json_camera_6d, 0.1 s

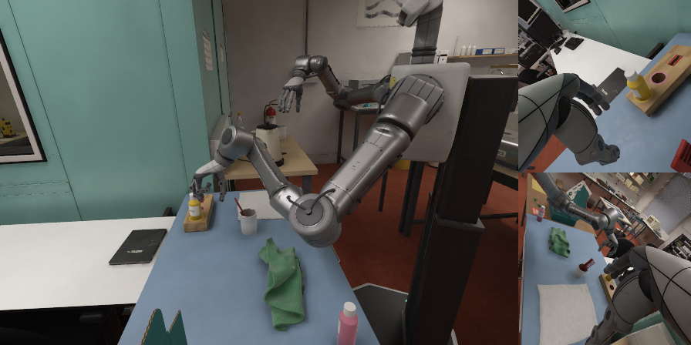R 152 -281 1169, -4 97 26, -59 18 -78, 104, tips 9 -10 133, 25 112 135, 6 113 135, -11 113 131. L -165 82 894, 3 93 36, 98 5 -20, 59, tips 12 -13 134, 26 -89 136, 7 -89 135, -11 -43 72. Base. Camera 1381, -4 -93 -36
{"right": {"position": [0.152, -0.281, 1.169], "rotation": [0.804, 0.183, -0.565, -0.593, 0.185, -0.784], "gripper": 0.104, "thumb": [0.009, -0.010, 0.133], "index": [0.025, 0.112, 0.135], "middle": [0.006, 0.113, 0.135], "ring": [-0.011, 0.113, 0.131]}, "left": {"position": [-0.165, 0.082, 0.894], "rotation": [0.201, -0.362, 0.910, 0.979, 0.048, -0.197], "gripper": 0.059, "thumb": [0.012, -0.013, 0.134], "index": [0.026, -0.089, 0.136], "middle": [0.007, -0.089, 0.135], "ring": [-0.011, -0.043, 0.072]}, "base": [0.000, 0.000, 0.000]}

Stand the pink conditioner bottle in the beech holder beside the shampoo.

{"right": {"position": [0.152, -0.282, 1.169], "rotation": [0.804, 0.183, -0.565, -0.593, 0.187, -0.783], "gripper": 0.104, "thumb": [0.009, -0.010, 0.133], "index": [0.025, 0.112, 0.135], "middle": [0.007, 0.113, 0.135], "ring": [-0.011, 0.113, 0.131]}, "left": {"position": [-0.128, 0.099, 0.857], "rotation": [0.226, -0.358, 0.906, 0.973, 0.045, -0.226], "gripper": 0.060, "thumb": [0.013, -0.013, 0.134], "index": [0.026, -0.088, 0.136], "middle": [0.007, -0.088, 0.136], "ring": [-0.011, -0.043, 0.071]}, "base": [0.000, 0.000, 0.000]}
